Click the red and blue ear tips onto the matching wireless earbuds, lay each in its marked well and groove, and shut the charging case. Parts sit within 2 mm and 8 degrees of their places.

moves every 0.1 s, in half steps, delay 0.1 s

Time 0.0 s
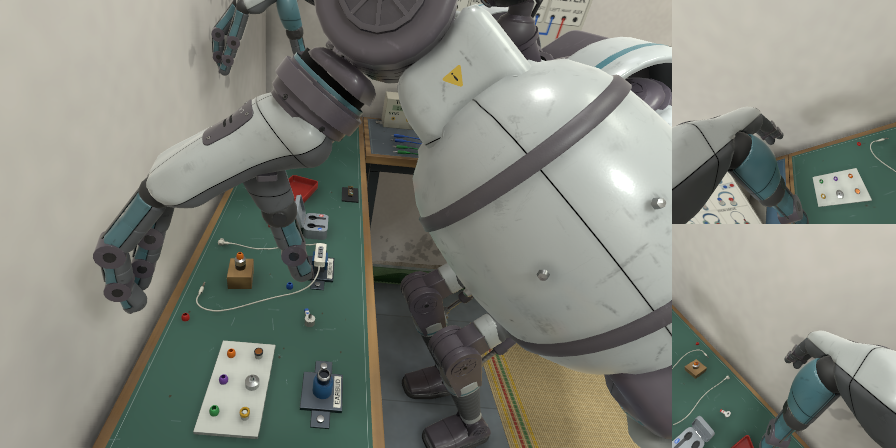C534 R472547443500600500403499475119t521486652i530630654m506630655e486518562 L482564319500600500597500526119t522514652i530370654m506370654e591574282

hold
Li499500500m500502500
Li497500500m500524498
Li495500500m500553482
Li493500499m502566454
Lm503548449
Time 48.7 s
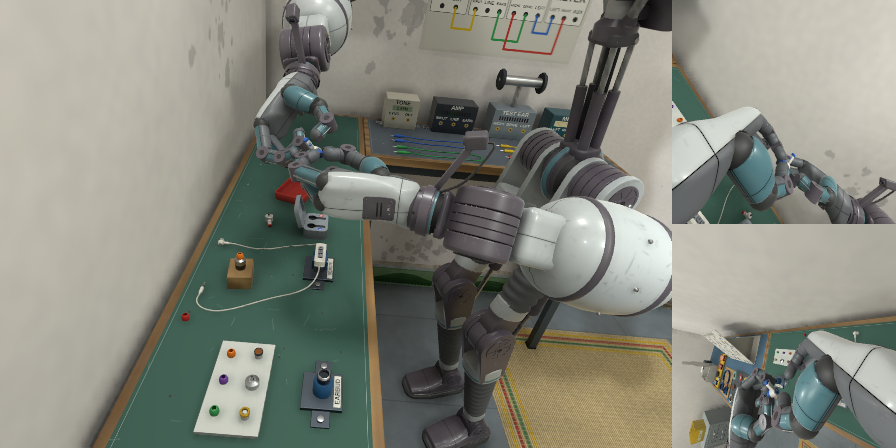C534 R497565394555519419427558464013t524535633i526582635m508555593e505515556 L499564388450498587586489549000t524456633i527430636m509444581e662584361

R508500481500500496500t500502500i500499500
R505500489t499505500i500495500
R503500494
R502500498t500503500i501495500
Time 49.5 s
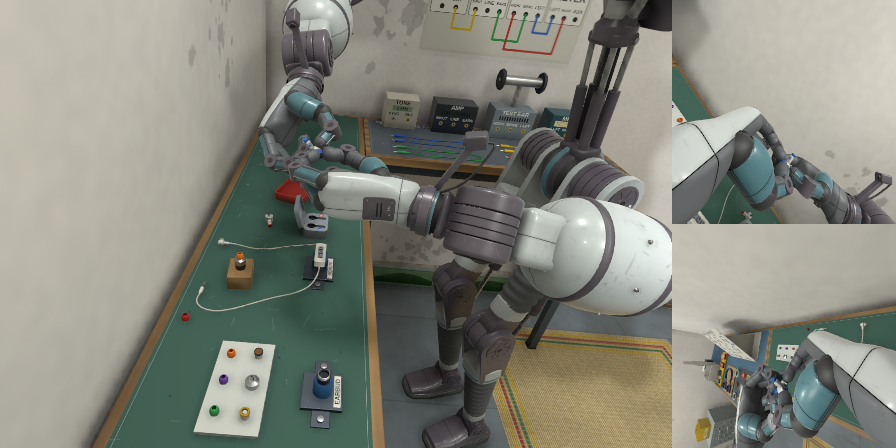C534 R498565390556518419429560464008t524536633i527574635m508554593e505517554 L499564388450498587586489549000t524455633i528430636m509444581e662584361

Ri501495500
Ri501495500
Rt500501500i500499500
Rt501503499i500499498m500500498
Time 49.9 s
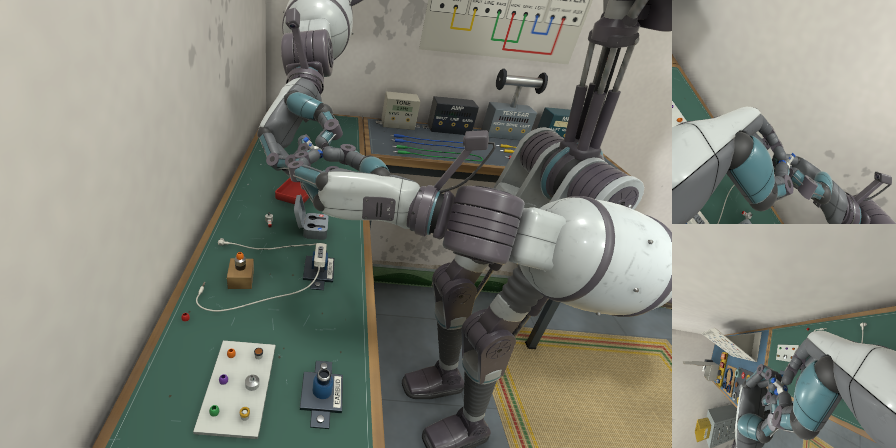C534 R498565390556518419429560464006t524535633i528569636m508555593e505517554 L500564388450498587586489549000t524456633i528431636m509444581e662584361

Rt501504499i500498498m500499496
hold
Rt500503499i500497499m500500496
Rt500503499i500496499m500500496 Lt501497499m500500499
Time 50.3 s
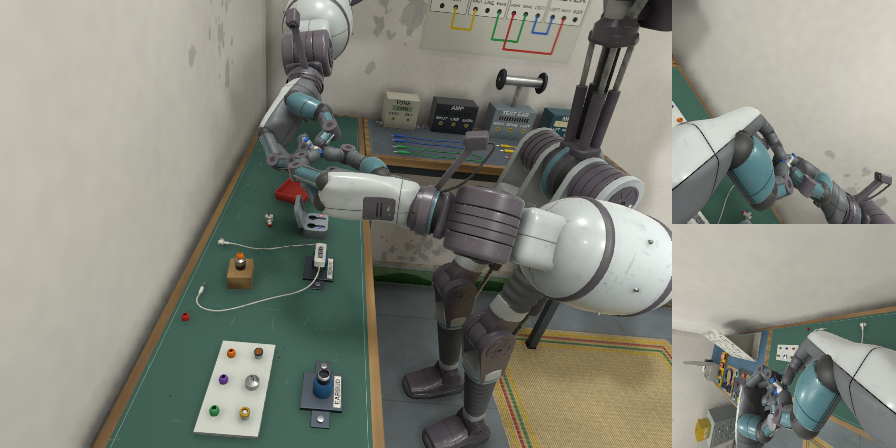C534 R498565390556518419429560464003t524538633i527569634m508554589e505517554 L500564388450498587586489549000t524456633i528431635m509444581e662584361

R500500500t500504499i501496499m500500496 L500500502t500499500i500501500
Rt501505499i501495498m500500496 Lt500501500i500499500m500500501
R500500500i501494498m500500497 L498500504m500500501
Rt501506499m500500497 L498500502t500501500i500499500
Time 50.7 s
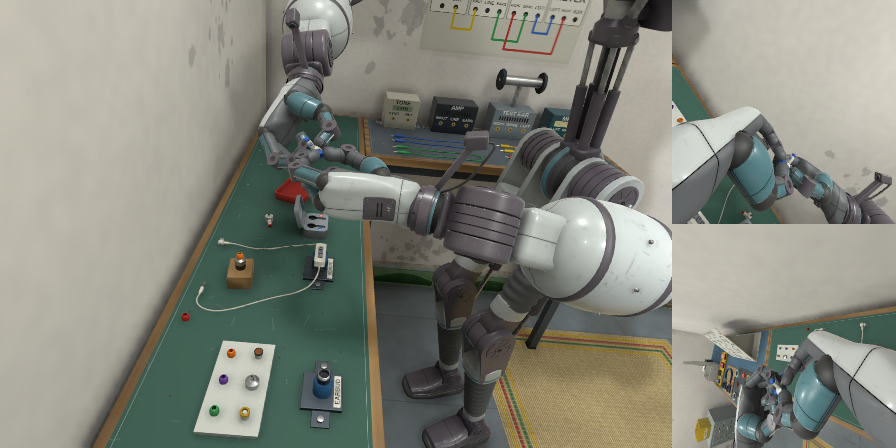C534 R498565390556518419429560464002t524538633i528568635m509554584e505517554 L500564388450498587586489549000t524456633i527430636m509444581e662584361

Rt501506498m500501497 L502500498t500501500i500499500
R500500502 L505502492t500503500i499496500
R494504517501504494500t501505498i501495497m500501498 L510502483t501508500i499491500m500501503
R488508537500508486500t500503498i500497498 L513502471t500507500i498491500m500501507
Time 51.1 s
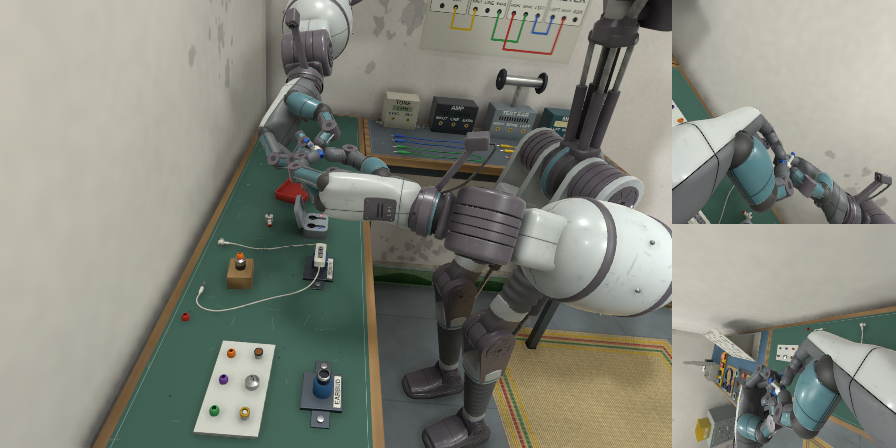C534 R498565391556518419429561464002t524539633i527567636m509555580e505517555 L500564387450498587586489549003t524459633i527427635m509444581e663583361

R491514547499514476500t500503499i500498499m500500501 L503512458491508505500t500504500i499495500m500501509
R495516548500520468500m500500502 L485524450481516510500
R499520542500526460500m500500503e528508539 L469530450470522513500t500499500m499500505
R502522536501528456500 L464528460464528516500
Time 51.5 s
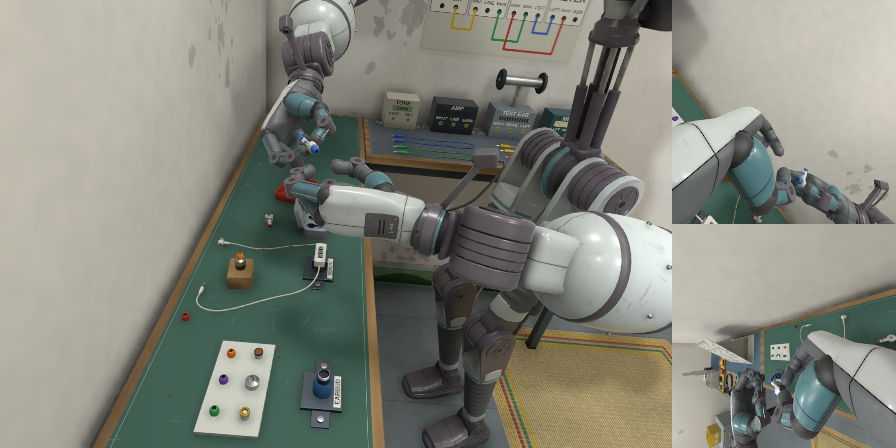C534 R496568400548508413438573472002t524539633i527568636m509555581e511518564 L500568379457503590590497543011t524464633i526420635m509446590e657582354

R506524533501528456500 L461524468462530518500
R509524531501526456500 L463522474462530518500m500500501
R511518527499526456500 L462520478460530518500
R511518525499528456500 L460520479460530518500
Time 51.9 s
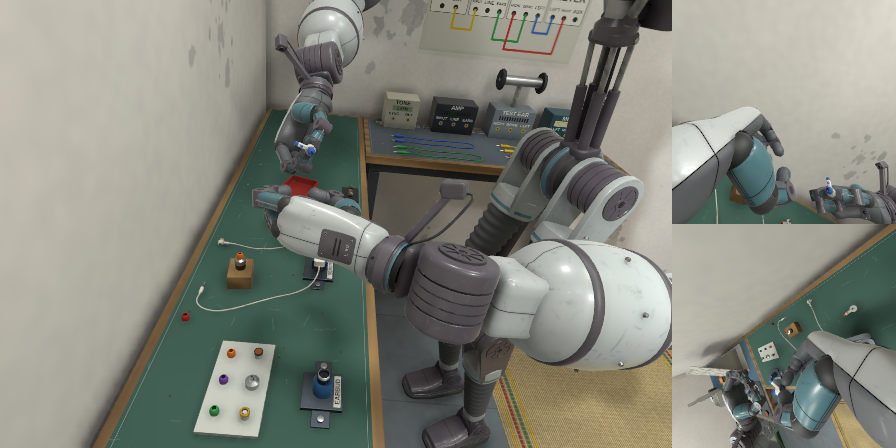C534 R497572406530495405460590482002t524539633i527568636m509555583e517522570 L493574372475524594596519521010t524463633i526420635m508446593e640581346

R511520525501528456500 L460522481460530516500
R513518524501528456500 L462520484460528516500
R512516521499528456500 L461520486460528518500
R516518520499528456500 L461522488462530518500
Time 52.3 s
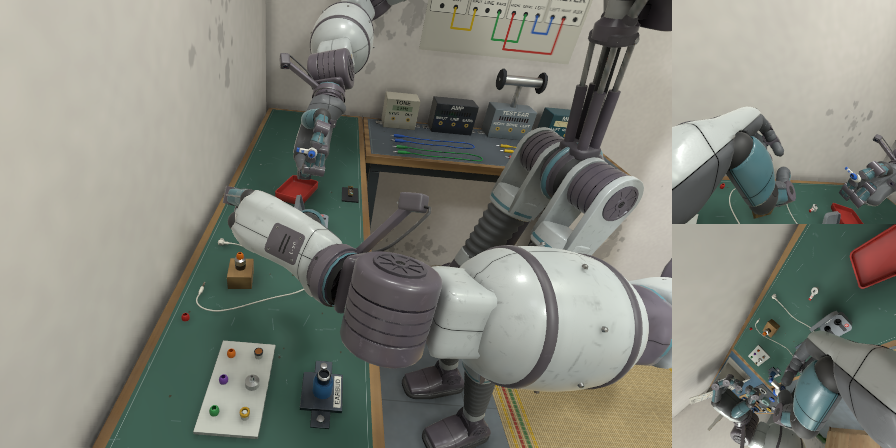C534 R498575411507488401488598488002t524539633i527568636m509555583e525528575 L485579368490547587594533493010t524463633i526420635m508446593e622576338

R514518520499528456500e532528518 L461522490460530518500
R514516518501528456500 L461520490460530518500
R514516518501528456500 L461524492460530518500
R514516518499528456500 L461522492462530518500
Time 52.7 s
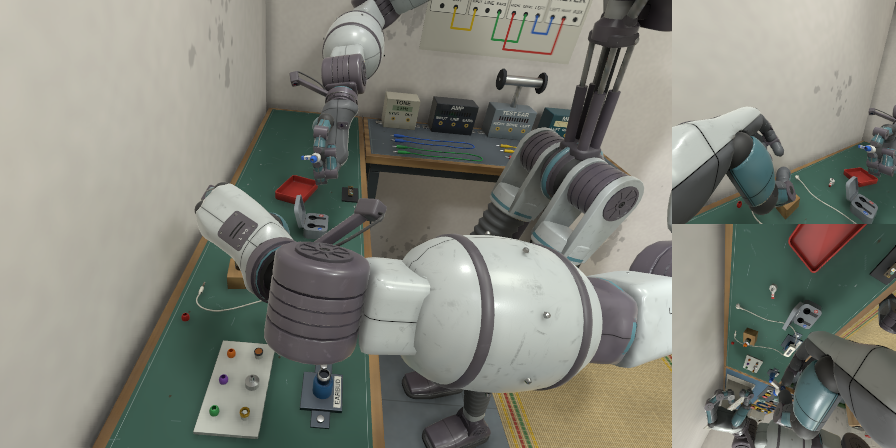C534 R500579415483490402517598487002t524539633i527568636m509555583e533535579 L477585365499569572584539463010t524463633i526420635m508446593e605569333

R514516518499526456500 L462526494460528516500
R514516516499526456500 L462528494460528516500
R512514515501528456500i501497498m500499501e529522507 L462528494460530518500
R515514514501528456500 L462532494460530518500
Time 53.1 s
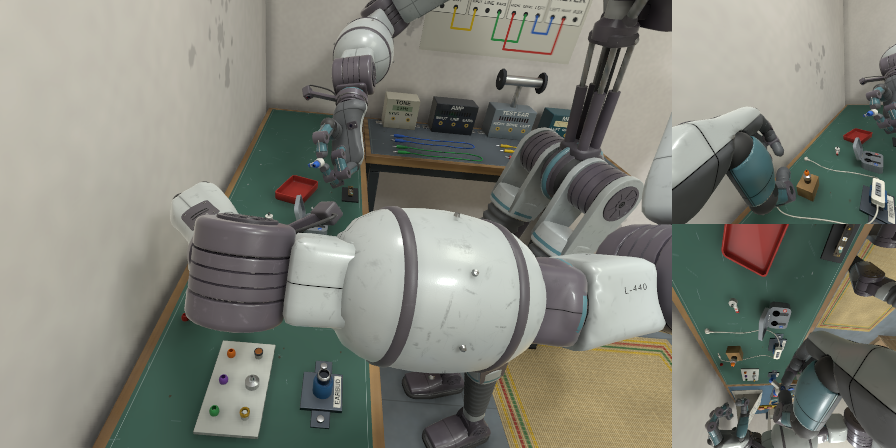C534 R502583419462498408544587480002t524539633i527568636m509555583e540540581 L469591363503587550568535436010t524463633i526420635m508446593e591562332

R513512513499528456500 L462534494460530518500
R515516514499528454500 L462540496462528518500
R515514514501528456500 L460544496462528518500
R515512512501526456500e524520501 L460550494462528518500
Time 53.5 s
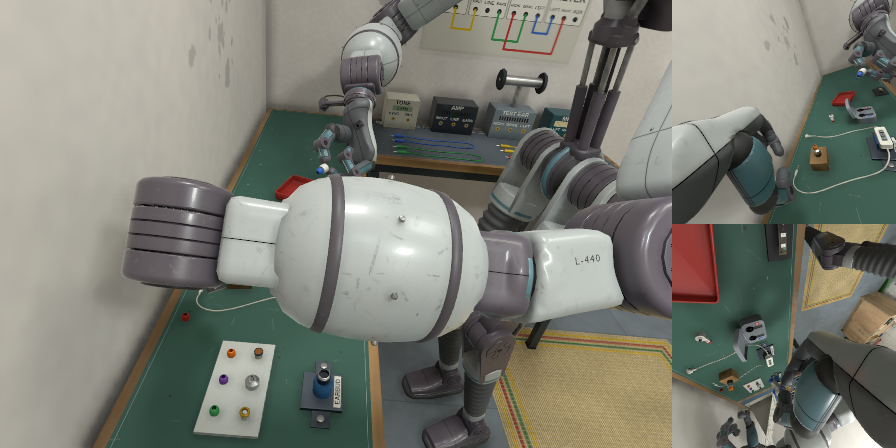C534 R504586422445513417565569468002t524539634i528567635m509554584e547546581 L461600361498597525548522415010t524463633i526420635m508446593e580557333

R513514513499528456500e522516500 L462556494466526516500
R511516513499528456500 L467560492470520513500
R513516513501528456500 L475552493481512508500
R513512513501526456500i500498499 L482536496489508505500
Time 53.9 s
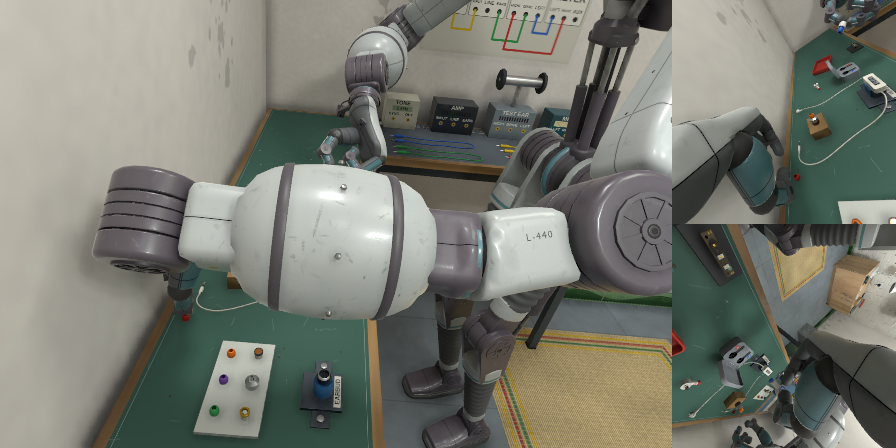C534 R507590426437532429576546453002t524539634i528567635m509554584e552550582 L453612358490599503531506405010t524463633i526420635m508446593e573555336

R513514513499526456500 L492524497
R511514513499528456500 L496512498498500502500
R510516515500524460500t501503499e518510502
R509514513500520468500i501497499e512504503 L500500500
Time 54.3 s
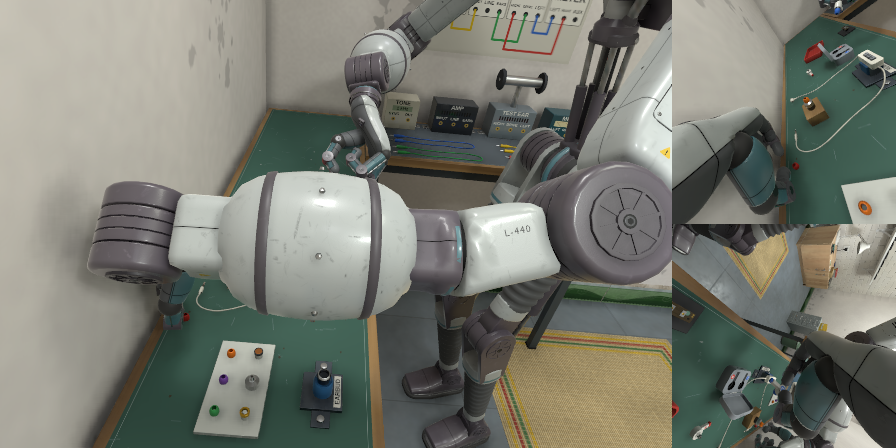C534 R509594429438552442576520438002t524539634i528568635m509554584e556553581 L452616357489599500529504404010t524463633i526420635m508446593e571555338

R507512513501516476500
R505510511500512484500i500498499
R503506508501506490500
R503506506
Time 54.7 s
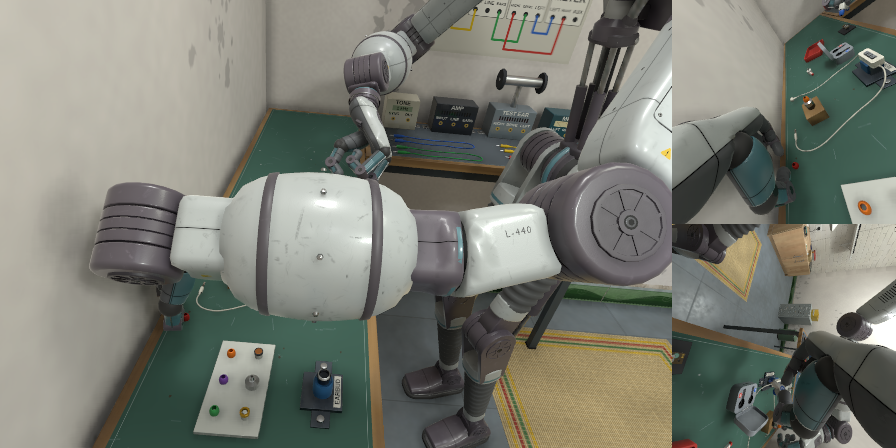C534 R511597432441562448571509430002t524539634i528568636m509554584e558554582 L452616357489599500529504404010t524463633i526420635m508446593e571555338

hold
R500502502500500500500
hold
hold
hold
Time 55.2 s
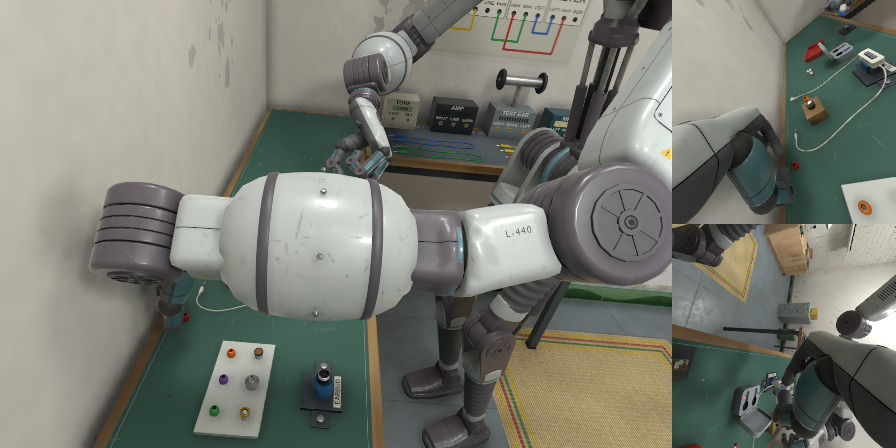C534 R511597433442563448571508430002t524539634i527568636m509554584e558553583 L452616357489599500529504404010t524463633i526420635m508446593e571555338

L504512502503500494500
L508522505504502486500
L508528505504502486500
L506524503503500488500
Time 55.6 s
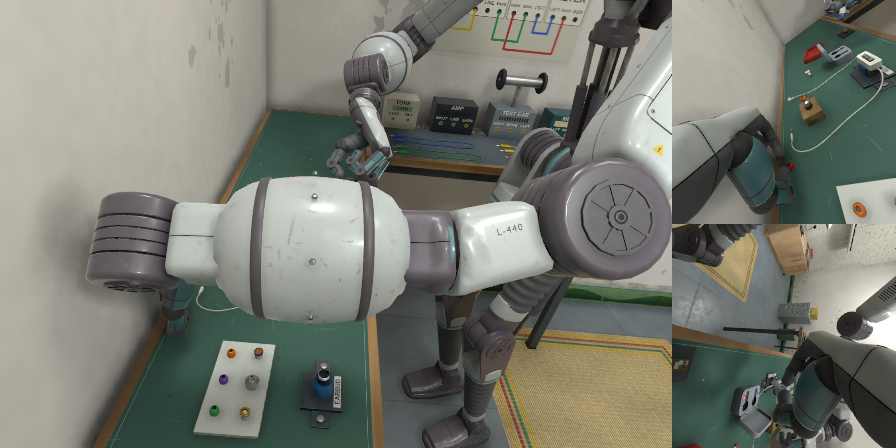C534 R511597433442563448571508430002t524539634i527568636m509554584e558553583 L453620358495600503529504404010t524463633i526420635m508446593e568554340

L506522501
L502514500500500496500
L500508500
L500504500
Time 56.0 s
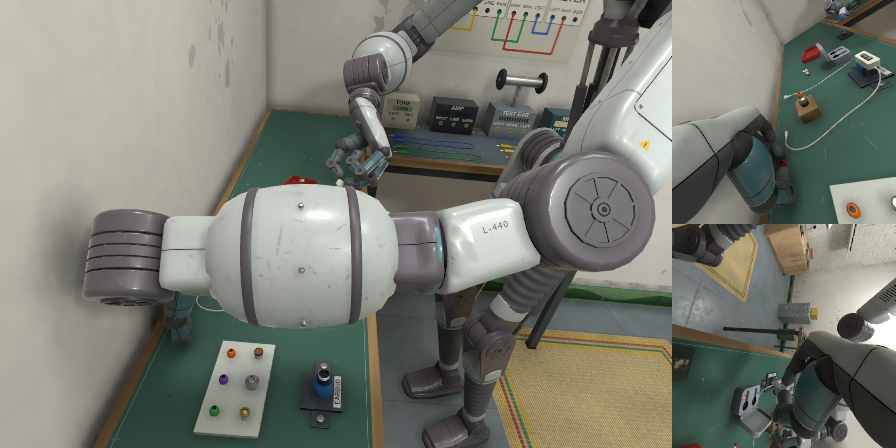C534 R511597433442563448571508430002t524539634i527568636m509554584e558553583 L454623358499600504529504404010t524463633i526420635m508446593e566554341

L500502500
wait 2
Lt500497500i500503500
L498500498t500496500i501505500
hold
Lt500497500i501505500
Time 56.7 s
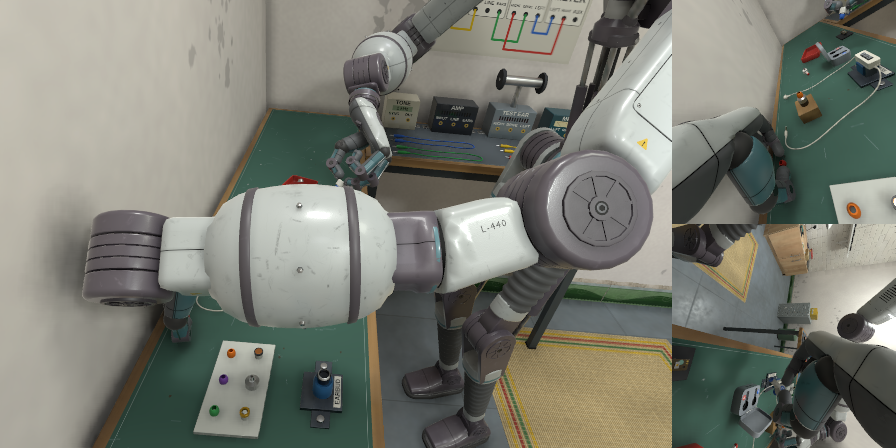C534 R511597433442563448571508430002t524539634i527568636m509554584e558553583 L454623358499600503529504404005t524460633i526423635m508446593e566554341

Li500505500
Lt500498500i500505500
Lt500497500i500505500
Lt500496500i501505500
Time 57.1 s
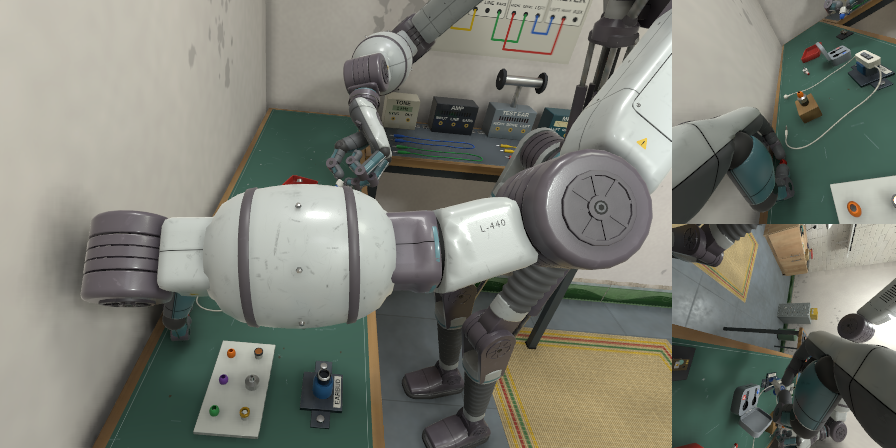C534 R511597433442563448571508430002t524539634i527568636m509554584e558553583 L454623358499600503529504404000t524458633i527429635m508446593e566554341

Lt500496500i501505500
Lt500500499i500501499
Lt500498498i500502498m500500497
L500500500t501497497i501503497m500501496
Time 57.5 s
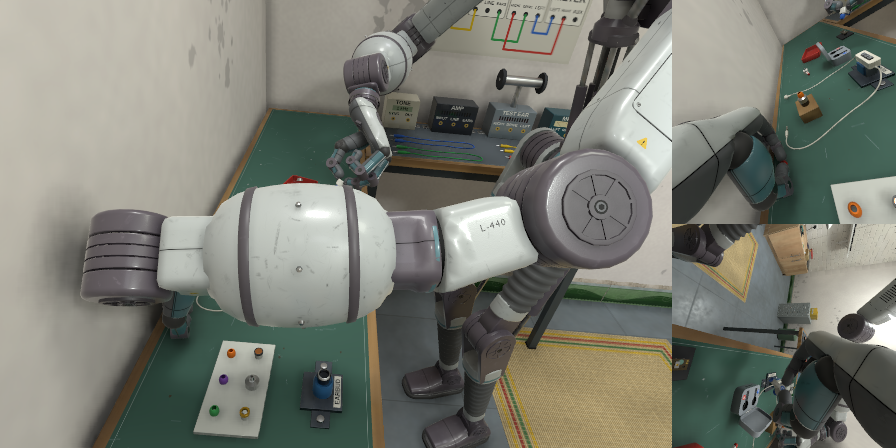C534 R511597433442563448571508430002t524539634i527568636m509554584e558553583 L454623358499600503529504404000t524457633i527431636m508446593e566554341

L500498500t501496498i501504498
Lm500500496
Lm500500496
Lm500500496
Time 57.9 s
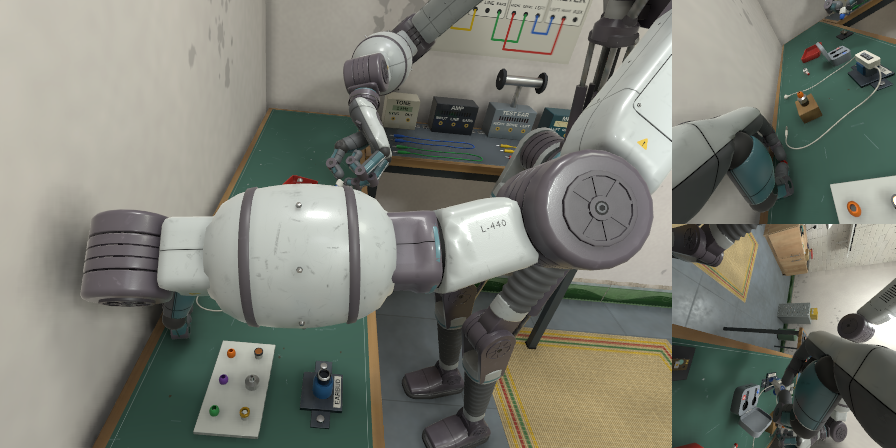C534 R511597433442563448571508430002t524539634i527568636m509554584e558553583 L454623358499600503529503404000t524456633i528432635m508446588e566554341

L500498500m500500496
L500494500
L500486502m500500496
L503474512
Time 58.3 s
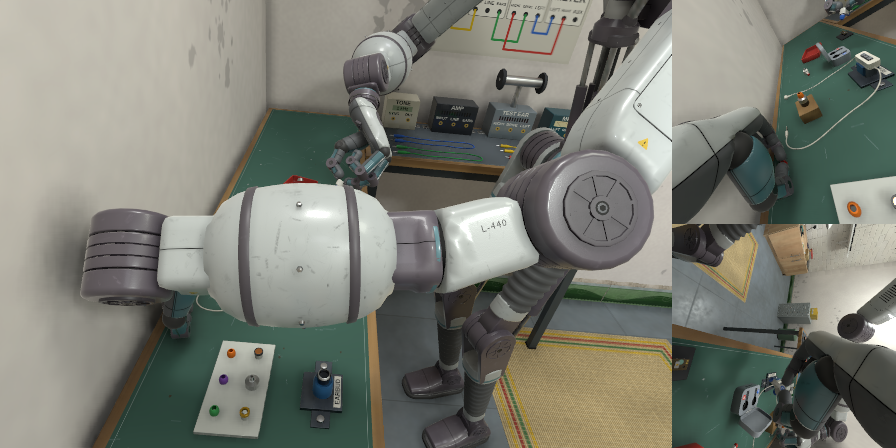C534 R511597433442563448571508430002t524539634i527568636m509554584e558553583 L454622358499600503529503404000t524456633i528432635m508446583e567553341

L507460527500498500500m500499497
L515450550500496500500
L520444573502492500500
L526448593502488500500m500499499
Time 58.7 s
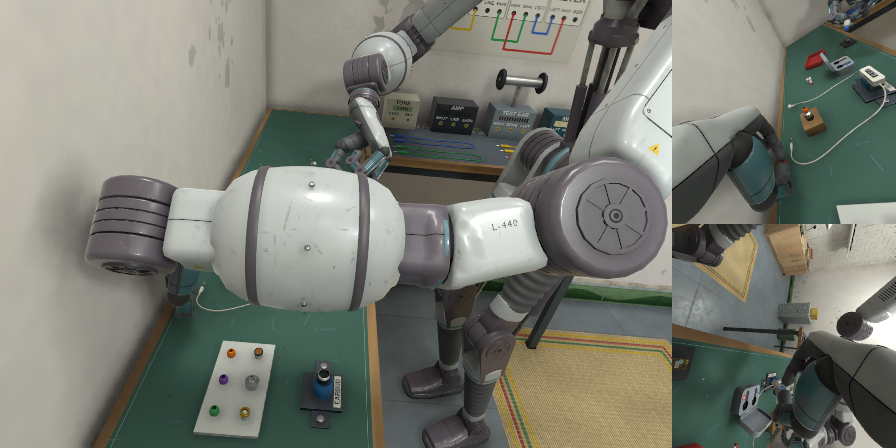C534 R511597433442563448571508430002t524539634i527568636m509554584e558553583 L456614366499600503531503405000t524456633i528432635m508445580e572556339

R500500500 L527454606502486500500
L530468614504486500500
L531478618504484500500
L531490620502484500500
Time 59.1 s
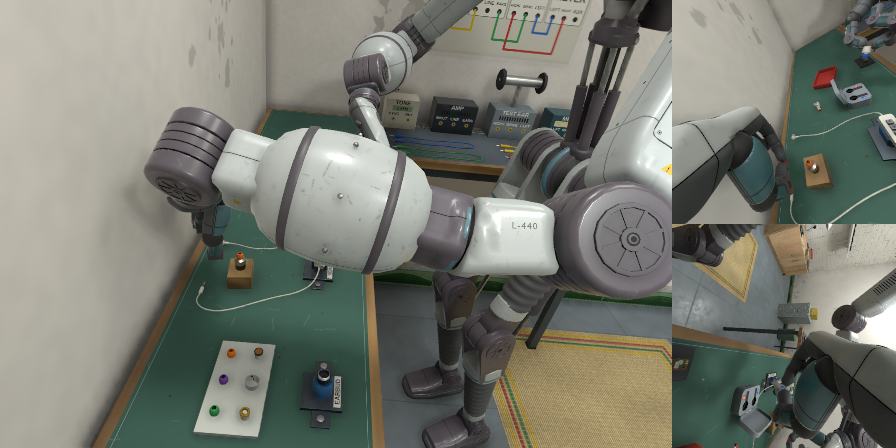C534 R511597433442563448571508430002t524539634i527568636m509554584e558553583 L462605388498600504541504409000t524456633i528432635m508444579e579563342

L531496618502484502500
L531510618504484502500
L530522614504484500500
L525534597502488500500
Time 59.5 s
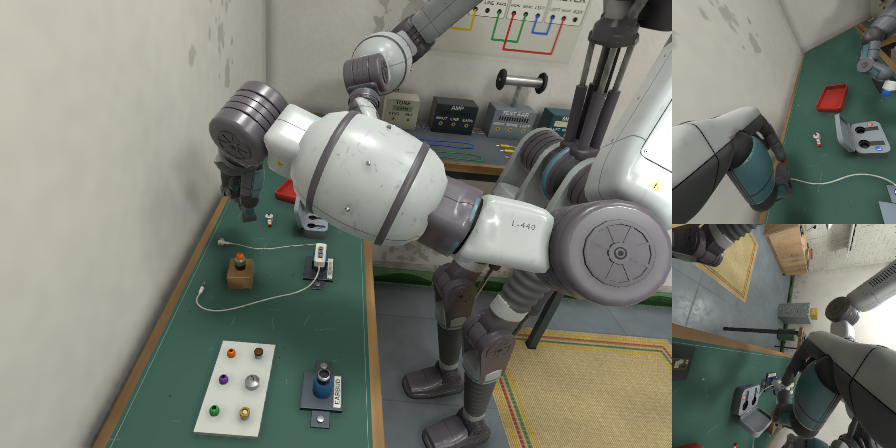C534 R511597433442563448571508430002t524539634i527568636m509554584e558553583 L468606413497600505552506414000t524456633i528432635m508444579e585571350

L520538579502490500500
L514540554
L508532533
L504522515
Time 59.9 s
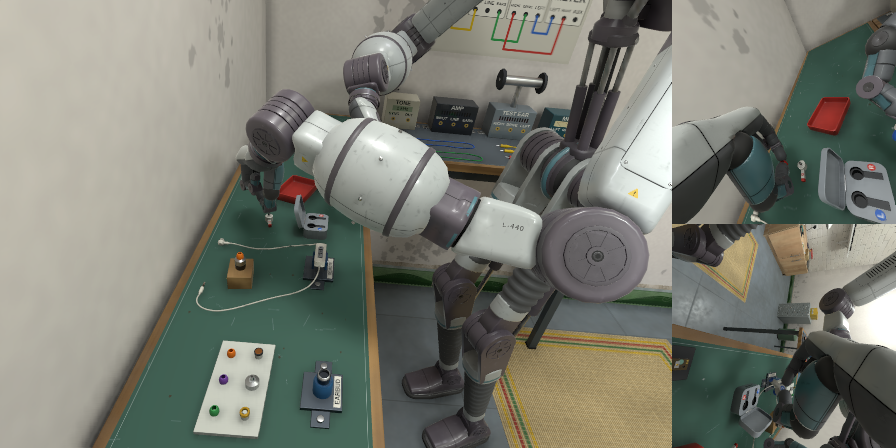C534 R511597433442563448571508430002t524539634i527568636m509554584e558553583 L472613428497600505557506418000t524456633i528432635m508444579e587576357

Rt500502499i501497498 L503512506
L502506502
hold
hold
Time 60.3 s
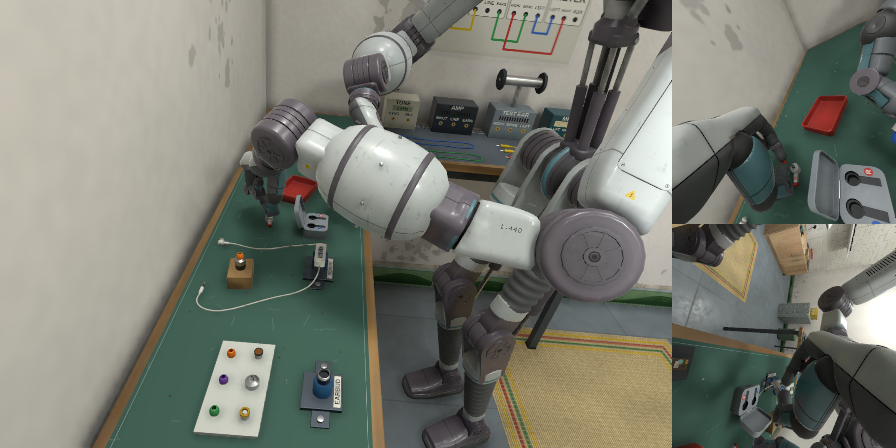C534 R511597433442563448571508430002t524538634i528567635m509554584e558553583 L473616429497600505556506418000t524456633i528432635m508444579e588577358

hold
L504504502500498502500
L508510505
L510512505
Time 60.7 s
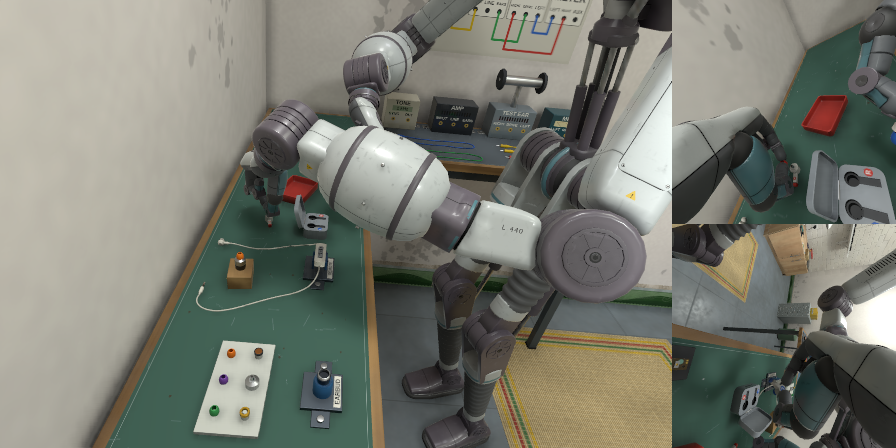C534 R511597433442563448571508430002t524538634i528567635m509554584e558553583 L473617430496600505557507418000t524456633i528432635m508444579e589577358

L508508503
L504506502
hold
hold
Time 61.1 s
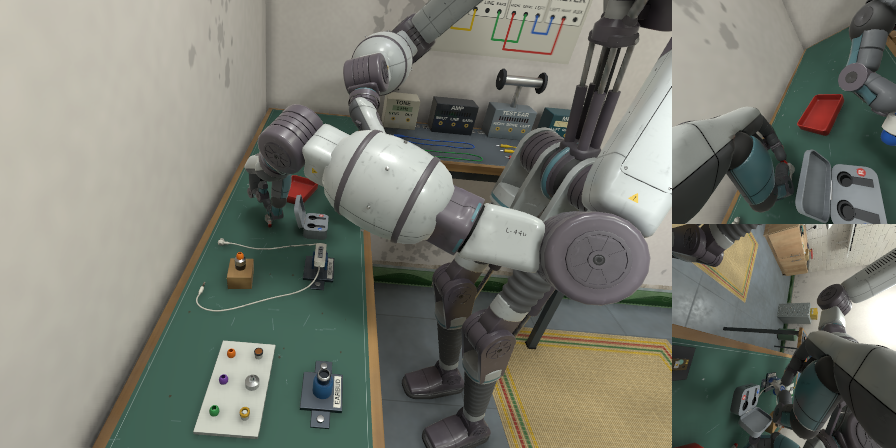C534 R511597433442563448571508430002t524538634i528567635m509554584e558553583 L475618430496600505557507418000t524456633i528431635m508444579e590578358

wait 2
L498502500498500500500
L496504500
L498506500
L500506500
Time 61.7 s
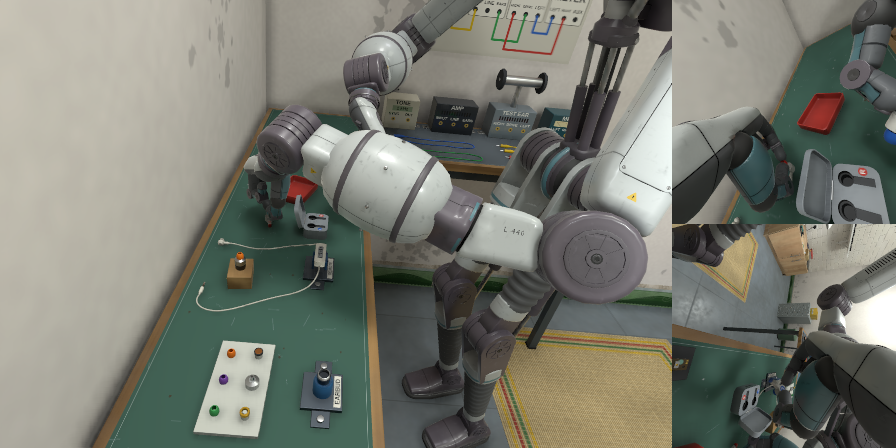C534 R511597433442563448571508430002t524538634i528567635m509554584e558553583 L474619430496600504557506418000t524457633i528431635m508444579e590578358

L500504500
L500504500
hold
hold
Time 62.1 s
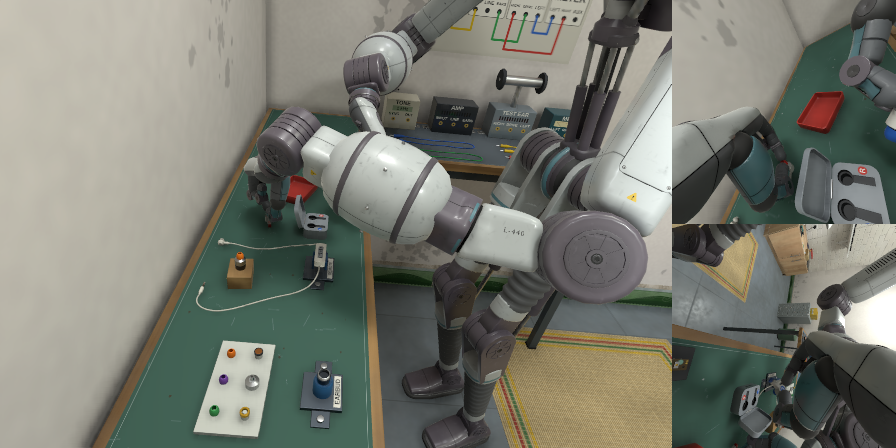C534 R511597433442563448571508430002t524538634i528567635m509554584e558553583 L474619430496600504557506418000t524457633i528431635m508444579e590578358

hold
Lt501492497i501507496m500500501
L500504500t502488495i502511494
L500508500t502486494i502513493
L500512500
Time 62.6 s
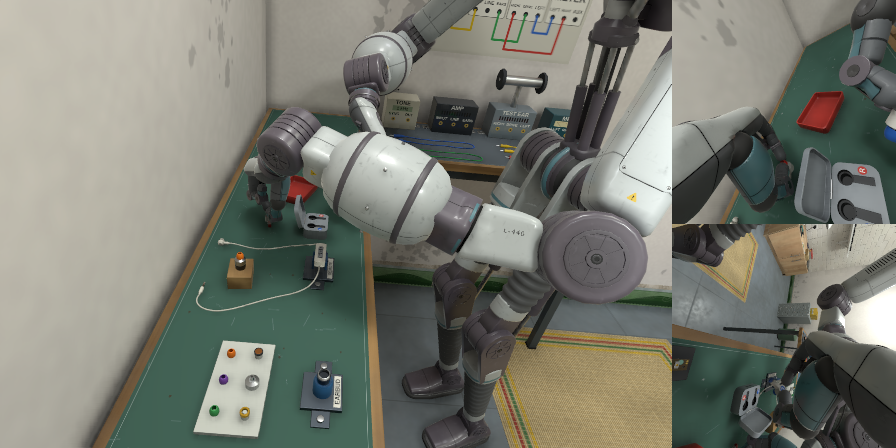C534 R511597433442563448571508430002t524538634i528567635m509554584e558553583 L474619430496600504557506418000t524457633i527431635m508444580e590578358

L500514500m500500499
L500518500
L498520500
L500520500
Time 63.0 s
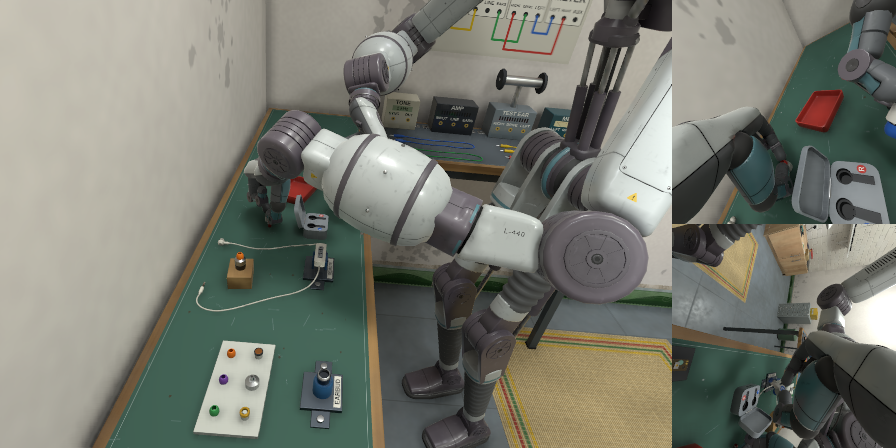C534 R511597433442563448571508430002t524538634i528567635m509554584e558553583 L474621430496600505557506418000t524457633i527431635m508444579e590578359

hold
hold
hold
R491500493501508494500 L500508500t502490497i502510496
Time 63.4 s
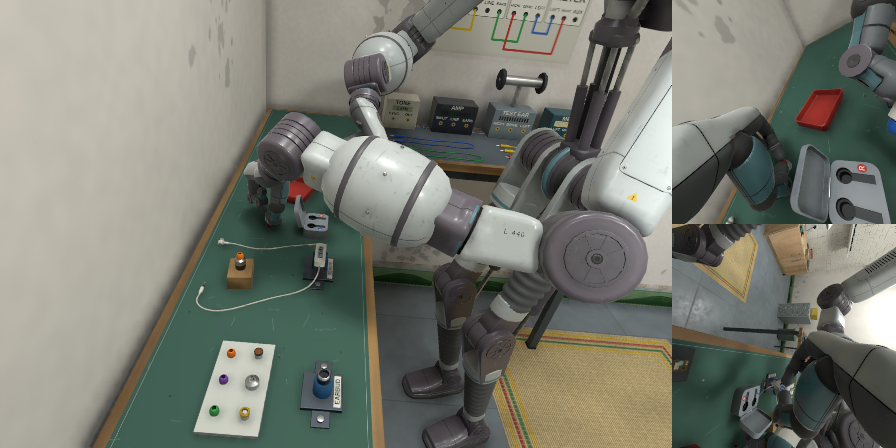C534 R511598433442563448571508430002t524538634i528567635m509554584e558553583 L474621430496600505557506418000t524455632i528432634m508445579e590578359

R483500486503516488500i500498499m500500501 L500502500t502492498i502508497
R478500481504524480500 L500492500t502494498i501507497
R474498479507530475500 L500482500t502495499i501506497
R474498477509536471500m500500501 L498464498500498498500i500505497
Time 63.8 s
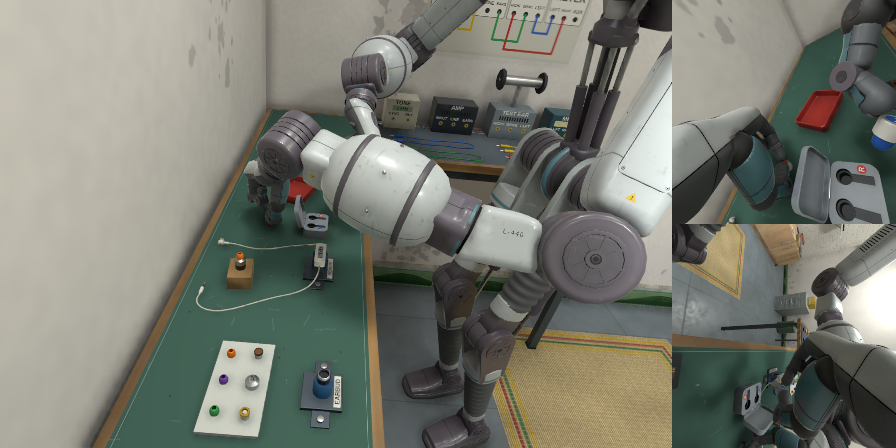C534 R507598430444572459560501420002t524538634i528567635m509554584e559560575 L474620430496600504557506418000t525456633i527432636m508445579e590578358

R477498475509538469500e501548436 L499448494505498494500t501497499i501504498
R475502475510540467500e499544434 L497432488513494487500
R473506475510540467500e498542429 L496424481524488479500
R471512475509540469500e498540427 L492426477533484471500m500500501
